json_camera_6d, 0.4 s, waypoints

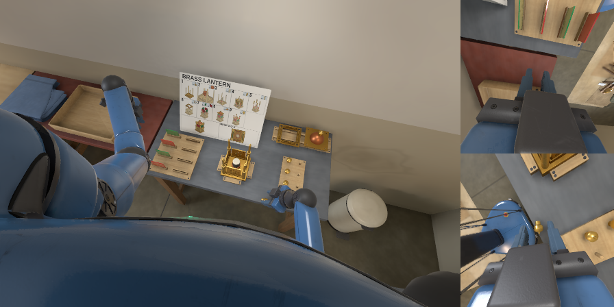R 160 190 884, -37 18 91, 55 -74 37, 41. L -404 -133 920, -1 45 89, -26 86 -43, 22. Base. Camera 940, 0 -45 -89
{"right": {"position": [0.160, 0.190, 0.884], "rotation": [-0.743, -0.644, -0.181, 0.554, -0.745, 0.372], "gripper": 0.041}, "left": {"position": [-0.404, -0.133, 0.920], "rotation": [0.966, 0.234, -0.112, -0.260, 0.862, -0.434], "gripper": 0.022}, "base": [0.000, 0.000, 0.000]}

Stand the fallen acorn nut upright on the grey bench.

{"right": {"position": [0.162, 0.210, 0.923], "rotation": [-0.739, -0.645, -0.193, 0.554, -0.745, 0.370], "gripper": 0.041}, "left": {"position": [-0.404, -0.133, 0.920], "rotation": [0.966, 0.234, -0.112, -0.260, 0.862, -0.434], "gripper": 0.022}, "base": [0.000, 0.000, 0.000]}
